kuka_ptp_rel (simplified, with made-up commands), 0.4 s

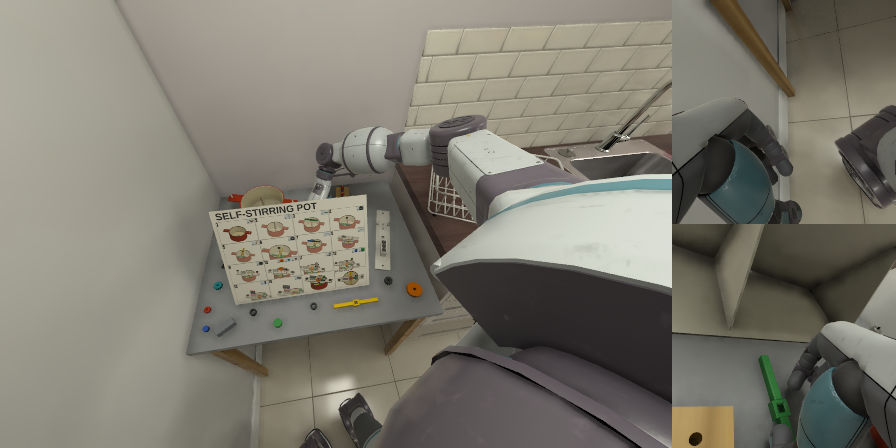R joints 75 49 -94 66 126 -73 -112, 635 -352 809, -1 4 -100, -41 91 4, 26, tips 24 26 134, 25 91 135, 9 55 93. L joints -37 18 -9 114 2 -55 19, 79 221 561, -45 -1 -89, -89 0 45, 30, tips 21 -33 153, 30 -83 154, 6 -83 155. Torso joints 559. Base. Head -36 51. Camera 103 -45 1533, 51 -37 -78, -59 -81 0

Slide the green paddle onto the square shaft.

R: PTP_REL {A1 -0.59, A2 -0.69, A3 0.11, A4 -1.14, A5 0.03, A6 0.23, A7 -0.72}
R: GRIP(26.2)
L: PTP_REL {A1 0.17, A2 -0.01, A3 0.01, A4 0.12, A5 -0.01, A6 -0.16, A7 0.00}
L: GRIP(29.8)
SET_torso({t1 -0.8})
